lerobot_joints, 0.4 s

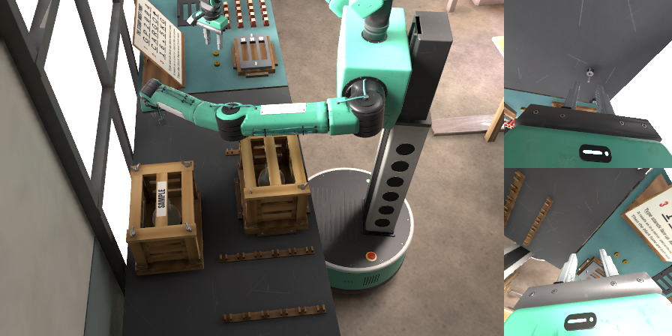R joints 115 35 -108 96 -70 85 -6, 604 -168 270, 0 0 -100, 89 -46 0, 44. L joints 83 6 -99 40 111 -60 -46, 808 -3 52, 12 -40 -91, 96 28 1, 32. Torso joints 606. Base. Camera 272 1384 1472, 8 -63 -77, -99 -11 -2
{"right_j1.pos": 115.3, "right_j2.pos": 35.1, "right_j3.pos": -108.1, "right_j4.pos": 95.7, "right_j5.pos": -70.0, "right_j6.pos": 85.2, "right_j7.pos": -6.1, "right_grip.pos": 40, "left_j1.pos": 83.4, "left_j2.pos": 5.8, "left_j3.pos": -99.2, "left_j4.pos": 40.1, "left_j5.pos": 110.9, "left_j6.pos": -59.5, "left_j7.pos": -45.5, "left_grip.pos": 29, "t1.pos": 605.7, "forward.pos": 0.0, "left.pos": 0.0, "turn_left.pos": 0.0}

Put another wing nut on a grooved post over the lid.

{"right_j1.pos": 115.3, "right_j2.pos": 35.1, "right_j3.pos": -108.1, "right_j4.pos": 95.7, "right_j5.pos": -70.0, "right_j6.pos": 85.2, "right_j7.pos": -6.1, "right_grip.pos": 40, "left_j1.pos": 80.1, "left_j2.pos": 4.2, "left_j3.pos": -98.1, "left_j4.pos": 36.1, "left_j5.pos": 110.0, "left_j6.pos": -58.2, "left_j7.pos": -48.2, "left_grip.pos": 29, "t1.pos": 605.8, "forward.pos": -0.2, "left.pos": 0.1, "turn_left.pos": 0.0}
